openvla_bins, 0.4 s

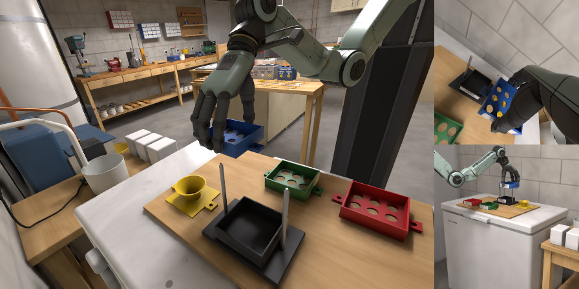R 36 -26 439, 10 88 46, -66 40 -63, 99, tips 20 -2 149, 27 117 151, 5 117 150, -16 116 146. Camera 373, -10 -88 -46

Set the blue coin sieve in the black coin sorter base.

138 146 62 128 126 127 187 127 128 128 128 128 128 128 128 128 128 128 128
